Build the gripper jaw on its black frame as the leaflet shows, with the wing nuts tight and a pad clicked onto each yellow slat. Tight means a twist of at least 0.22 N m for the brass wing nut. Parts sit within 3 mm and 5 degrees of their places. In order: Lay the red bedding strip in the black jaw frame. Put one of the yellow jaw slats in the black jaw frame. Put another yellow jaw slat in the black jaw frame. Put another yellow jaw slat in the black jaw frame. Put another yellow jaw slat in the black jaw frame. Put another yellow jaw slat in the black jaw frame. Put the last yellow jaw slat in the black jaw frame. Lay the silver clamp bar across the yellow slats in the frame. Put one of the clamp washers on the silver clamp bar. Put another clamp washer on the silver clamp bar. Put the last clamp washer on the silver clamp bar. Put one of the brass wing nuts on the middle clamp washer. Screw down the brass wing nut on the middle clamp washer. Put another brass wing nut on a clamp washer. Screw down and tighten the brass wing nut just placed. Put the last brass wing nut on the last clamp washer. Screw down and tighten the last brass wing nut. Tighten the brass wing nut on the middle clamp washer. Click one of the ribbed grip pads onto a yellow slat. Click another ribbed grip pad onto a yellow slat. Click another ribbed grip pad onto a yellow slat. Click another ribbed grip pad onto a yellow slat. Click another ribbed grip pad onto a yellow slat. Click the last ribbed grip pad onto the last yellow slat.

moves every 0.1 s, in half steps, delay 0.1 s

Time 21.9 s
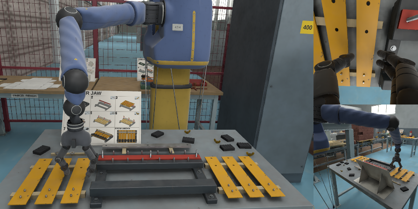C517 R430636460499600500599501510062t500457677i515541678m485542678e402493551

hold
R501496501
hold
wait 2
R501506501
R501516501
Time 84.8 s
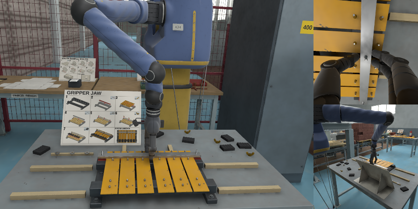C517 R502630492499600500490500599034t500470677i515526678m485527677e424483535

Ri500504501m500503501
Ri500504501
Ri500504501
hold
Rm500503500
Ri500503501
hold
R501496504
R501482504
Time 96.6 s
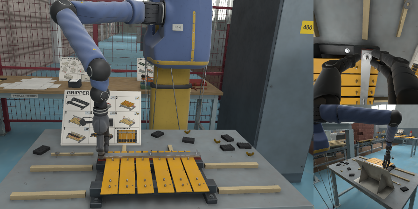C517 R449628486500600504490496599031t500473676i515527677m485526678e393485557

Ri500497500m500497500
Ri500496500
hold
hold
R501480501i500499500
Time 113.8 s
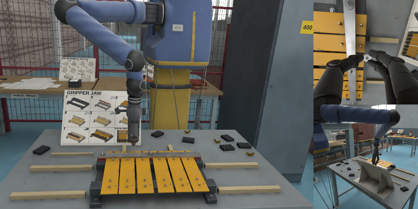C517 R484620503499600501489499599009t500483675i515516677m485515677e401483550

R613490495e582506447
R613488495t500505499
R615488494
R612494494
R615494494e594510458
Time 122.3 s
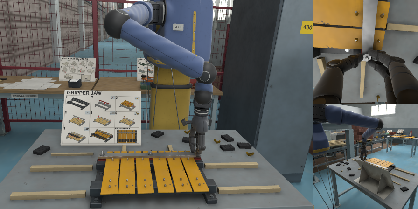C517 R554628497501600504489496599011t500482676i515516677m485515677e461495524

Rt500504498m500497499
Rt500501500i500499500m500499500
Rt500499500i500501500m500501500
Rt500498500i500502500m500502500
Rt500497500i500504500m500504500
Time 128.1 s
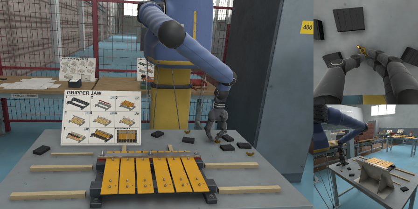C517 R593644570497600493400496492002t500488676i515513678m485512678e519503527

Ri500496500m500495500
Rt500501500i500499500m500499500
Rt500503498i500497498m500499498
Rt500506497i500496498m500498498
Rt500506497i500495498m500497498
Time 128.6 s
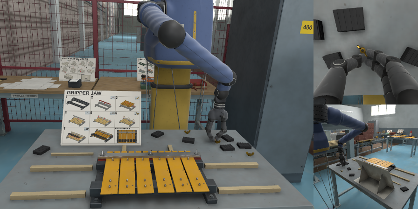C517 R593644570497600493400496492000t500491676i515510678m485508677e519503527

Ri500495498m500497499
hold
hold
R500500503
hold
hold
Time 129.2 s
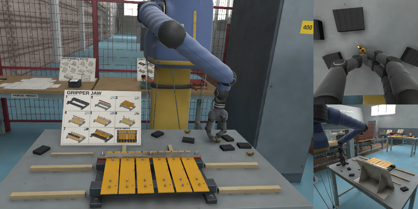C517 R593644570496600493400496492000t500492675i515509678m485506676e519503527

hold
R501484501
R497468500
R483458489500502500500i500494498
R465454476500504500500
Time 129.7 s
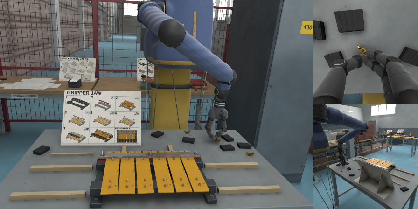C517 R593641570497600493400496492000t500492675i515509678m485506676e518501526

R442452456500506500500
R427452443500508500500
R420458436500510500500
R418462434501510501500e398452488
R417468436501508501500
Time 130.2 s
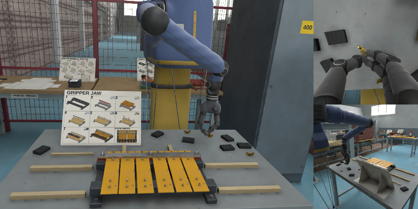C517 R576630557497600493400497498000t500492675i515509678m485506676e497489521

R417468436500508503500
R417472436499510501500
R416474434500510500500
R416476434500508500500
R414476433499508501500e404466514
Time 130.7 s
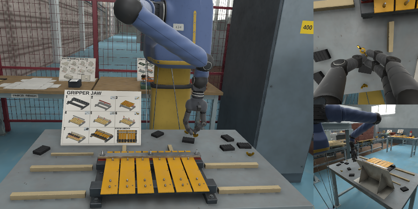C517 R553622540496600494400496507000t500492675i515509678m485506676e469479521

R416478434499510501500e411470518
R416478432500510503500e412474522
R414482433501508501500e412480525
R414484433500508500500e415482528
R413486432499510501500e423486528
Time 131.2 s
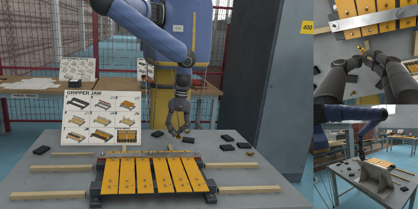C517 R530617521495600495401496515000t500492675i515509678m485506676e444472527

R414494436499508501500e419512532
R416494432499508501500
R420504439499508501500
R439516453499508501500
R459522467e470530513
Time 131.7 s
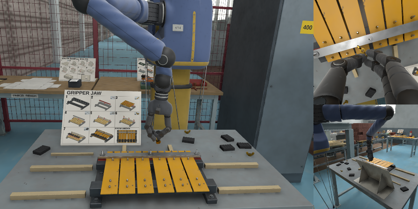C517 R506616503495600495403496523000t500492675i515509678m485506676e425471535

R480514486499502501500e482526507
Re494510503
R503498503
Ri500494497
hold
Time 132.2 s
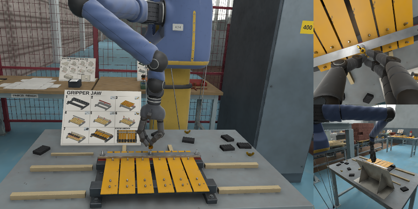C517 R500619498494600495403495525000t500492675i515509678m485506676e422474536

hold
R501496501
hold
R504496501
hold
R503496503
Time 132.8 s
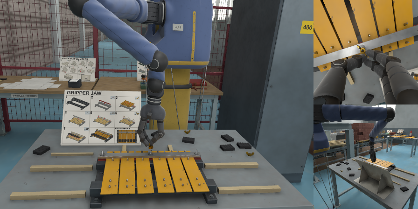C517 R500619498494600494403495525000t500492675i515509677m485506676e422475536

hold
R500500503499500499500
R501506501497500500500
R503508503496500501500
R503508503
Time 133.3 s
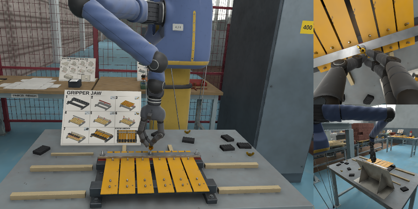C517 R500621498494600493403496525000t500492675i515509677m485506676e422475536

R501508504
R501508504
R501504501
R501500501
hold
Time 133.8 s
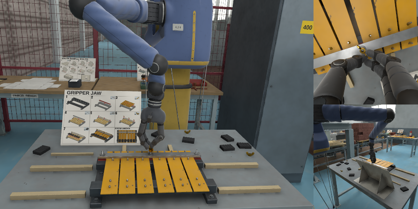C517 R500623498494600492403496525000t500492675i515509677m485506676e422477536

hold
hold
R501504501
R501510501500502500500
R506508503500516500500
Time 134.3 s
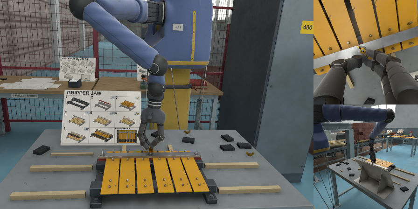C517 R500624498494600493403496525000t500492675i515509677m485506676e422477536

R508500503500530500500
R508498503500536500500
R508498503500536500500
R510498501499538501500e511510494
R510498501499538501500e516510493
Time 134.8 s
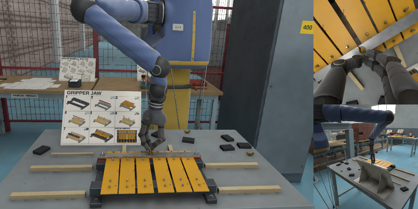C517 R502625498492600495414496551000t500493675i515509677m485506676e424480535

R511496500500538500500e510512496
R510496501500536500500e510512496
R508498500500536500500
R508498500500534500500
R506496500500522500500
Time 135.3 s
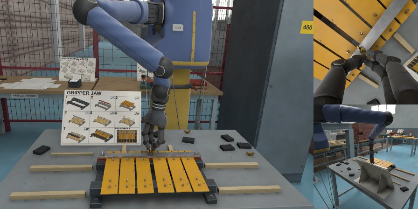C517 R504625497491600498437496578000t500493675i515509677m485506676e427483534

hold
Rt500502500m500499500
Rt500500501i500496499m500501501
Ri500498499
Rt500500499i500499500m500500499
Ri500500499m500500499
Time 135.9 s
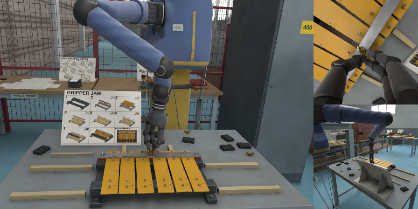C517 R504625497491600498442496581000t500492676i515510678m485507677e427483534

Rt500498499i500502499m500502499
Rt500497500i500503500m500503500
Rt500495500i500504500m500505500
Rt500486501i500513500m500513501
Rt500481501i500519500m500519501
Rt500484501i500514501m500516502
Rm500510501
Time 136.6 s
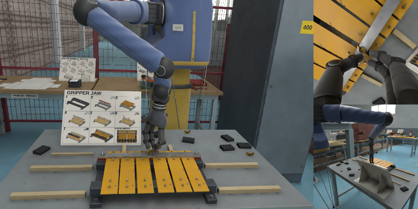C517 R504625497491600498442496581020t500479676i515522677m485519677e427483534

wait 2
Rt500499500m500501500
hold
R503494503
R503492503
R501492501
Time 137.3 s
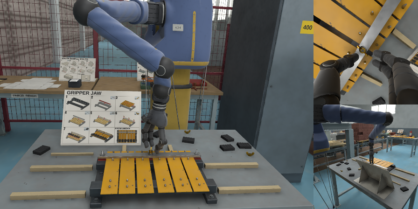C517 R504624497491600498442496581038t500469677i515529678m485529678e427483534

hold
hold
hold
R489498494
R475498486500500497500
R462498484500500494500
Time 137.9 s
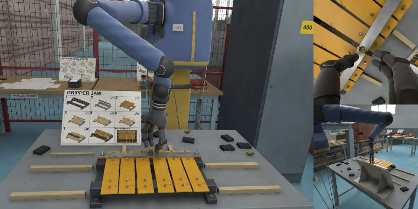C517 R503624497491600498442496581038t500469677i515529678m485529678e426483534

R456498490500500494500
R455498508500500494500
R463500528500500494500
R481500544500500494500t500503500
R502498551e476504515
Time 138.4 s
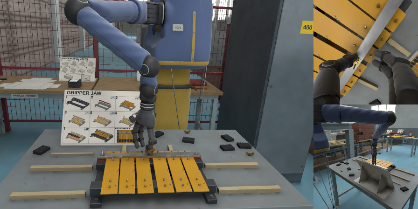C517 R493625496496600498441499581040t500467677i515529678m485529678e414483541

R527498544501500496500t500504499e493502504
R542498529501500496500t500503499
R549498505501500496500
R548498483
R530498465t500498501
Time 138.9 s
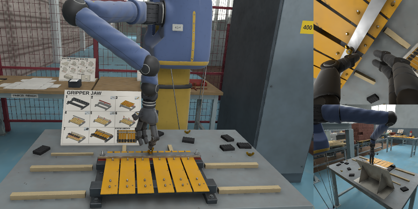C517 R498625504500600499442501582034t500472676i515529678m485529678e413484541

R510498456t500496501
R485498459
R466496471t500495501
R455496491
R455496514e470496518
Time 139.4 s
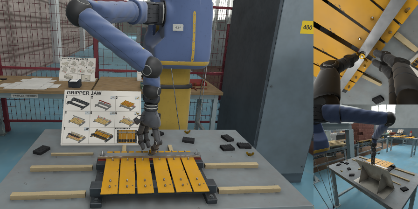C517 R499625494500600499442501581038t500469677i515529678m485529678e416484540

R466498534499500501500e470494518
R484496547t500503500
R507498550t500504499
R529496541t500505499
R548498523t500504499
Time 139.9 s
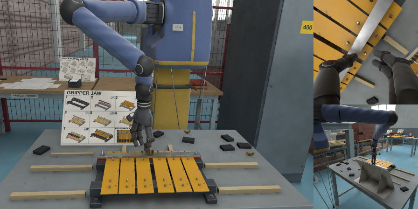C517 R492625502500600499442501581040t500466677i515529678m485529678e409483544

R552498502
R544498479
R529500463
R505498456t500496501
R480498460t500495501
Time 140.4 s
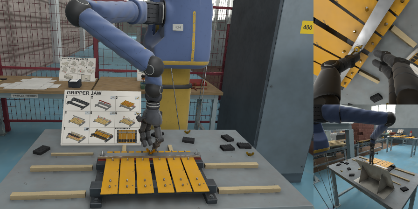C517 R502625500500600499442501581034t500473676i515529678m485529678e417485539

R462498476e482492510
R453496495t500497501
R457496520
R469496537t500501500
R491498548t500503499
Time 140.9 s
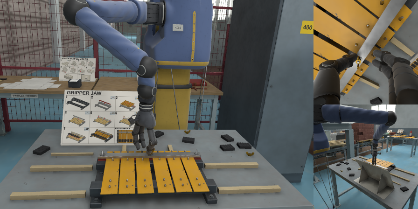C517 R493625495500600499442501581042t500465678i515529678m485529678e413483542

R512498550t500504499
R535498536t500505499
R549498519t500504499
R551498495
R543498475
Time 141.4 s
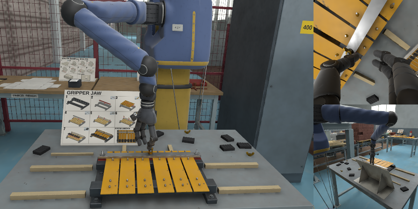C517 R497625504500600499442501582036t500471676i515529678m485529678e412485542

R523498461t500497501e534498480
R500498455t500496501
R479496462t500495501
R461498477t500495501
R452496500
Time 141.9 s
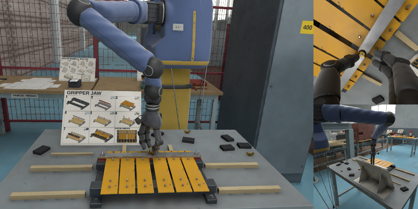C517 R500626495500600499442500581037t500470676i515529678m485529678e418484539

R457496522
R474498539t500502500
R497498548t500504499
R520498545t500505499
R539498534t500505499
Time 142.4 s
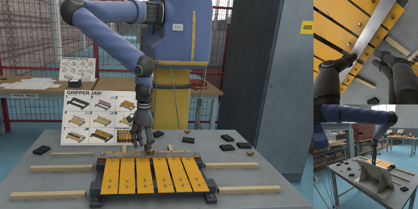C517 R492626500500600499442501581042t500465677i515529678m485529678e410484544

R551498514e531506480
R551498492t500501500e544502473
R537498469t500499501
R520498458t500497501
R497498460t500496501
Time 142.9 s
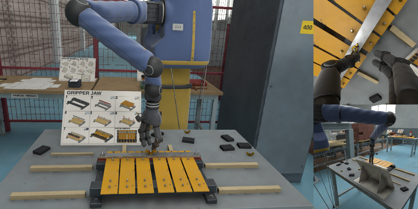C517 R502626501500600499442501581033t500473676i515529678m485529678e417484539

R480498469t500495501
R473498481t500495501
R473496490t500496501
R475498497t500499500
R479498501t500502499
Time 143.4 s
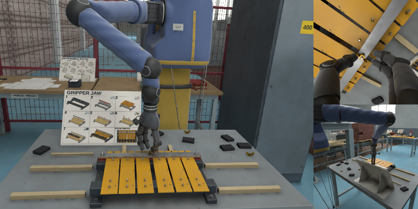C517 R499626494500600499441501581042t500465678i515529678m485529678e417484540

R489496503t500506499
R501494501t500510498
R506494503t500512498
Rt500513497
Rt500513497
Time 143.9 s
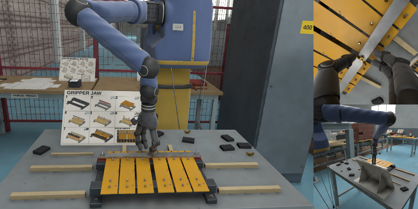C517 R497625493500600499441501581045t500462678i515529678m485529678e416484540

Rt500514497
R499492507t500514497
R499476507t500515496
R499460510t500507498i500496500m500496500
R508452526500506500500t500502499i500495500m500495500
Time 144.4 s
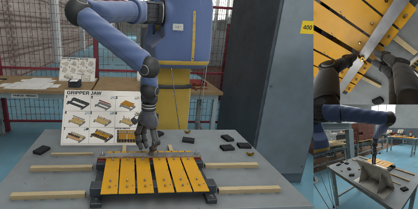C517 R498624493500600499442501581042t500465677i515529678m485529678e416483540

R524456541501514501500t500494501i500495500e501484499
R542470563501520501500i500495500m500495500e509492494
R555482578501522501500t500503500i500499500m500499500e516500490
R557494589503524503500t500511498i500495498m500495498
R559496591504524501500t500506500i500498500m500498500
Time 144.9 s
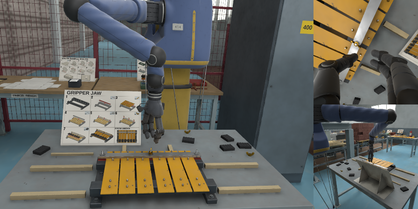C517 R505615506500600499453501588033t500468676i515523678m485523678e416480540

R559502594504524501500t500503501
R559504591501524501500t500502501
R557508592501524501500t500505499i500496499m500497499
R559510591501524501500t500512496i500490497m500490497e547524479
R557510589504526501500t500501500i500501500m500501500
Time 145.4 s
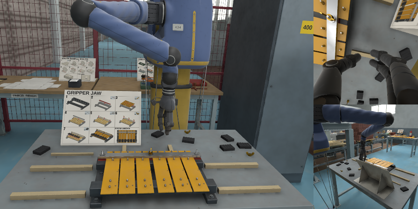C517 R520616530499600500474499597022t500476676i515521678m485521678e425486535

R559510591504526501500
R557514592501524501500
R556516591501524501500
R556516588501524501500e569536482
R557518589501524501500e579530481
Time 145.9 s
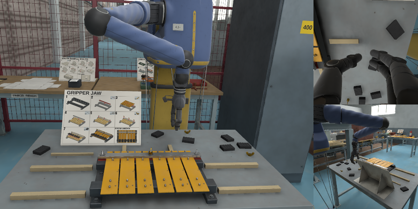C517 R536620554498600502498498600021t500478676i515521678m485521678e441495529

R557520589501524501500e599510478
R557522589503524503500e602514481
R556524588503524503500e592536491
R556528588501526501500e588554501
R552534584501524501500
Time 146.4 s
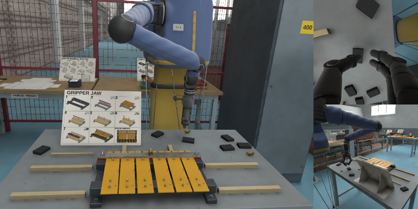C517 R551627577497600504521497598021t500478676i515521678m485522678e468501524

R548538577501522501500
R535538558501518501500
R524534538500514500500
R511520520500508500500
R504506507
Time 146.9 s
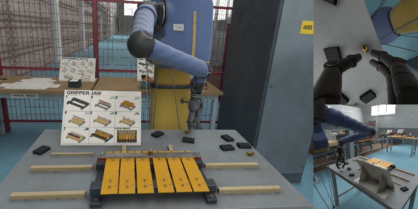C517 R562637594496600506539496592021t500478676i515521678m485522678e486516526

R503498503
hold
R503500503
R503508503500502500500
R501518501499504501500
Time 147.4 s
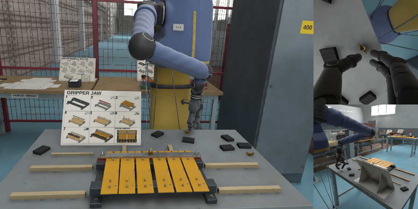C517 R562638595496600506540496592021t500478676i515521678m485522678e487517527

R501526501499504501500
R501528501t500503500i500496500m500497500
R501518501t500504500m500496500
R501506504i500495500
Rt500504500i500495500m500496500
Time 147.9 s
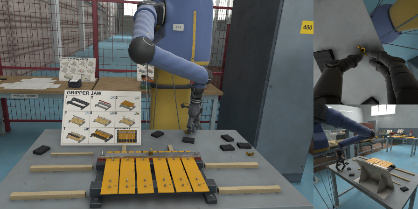C517 R562644595496600506542497591016t500480676i515518678m485519678e487522528

Rt500504500i500496500m500496500
Ri500495500
Rt500504500i500495500m500496500
Rt500504500i500495500m500496500
Ri500495500m500496500
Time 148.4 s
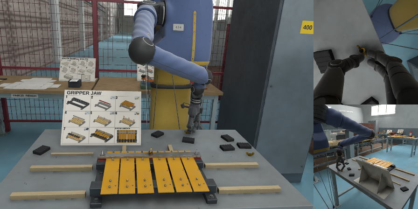C517 R562644595496600506542497591004t500486676i515511678m485514678e487522528

Rt500504500i500496500m500496500
Rm500496500
Rt500501501i500499500m500496501
Rt500501500i500498499m500500499
Rt500503498i500495498m500499499
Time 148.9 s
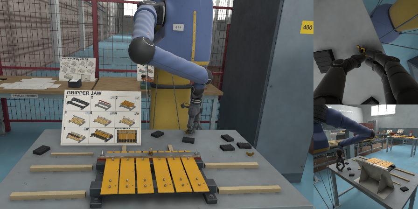C517 R562644595496600505542497591000t500489677i515508679m485508678e487522528

Rt500507497i500493497m500497498
Rt500506497
Rt500506498m500497499
R500500503i500493497m500498499
hold
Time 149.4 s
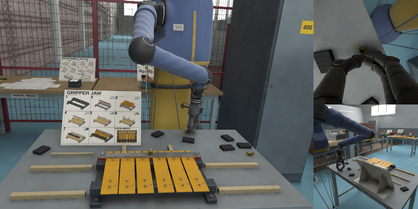C517 R562644595496600506542497591000t500491676i515508678m485506676e487522528

Ri500492497m500498499
hold
hold
R500486500e494484494
R500472497
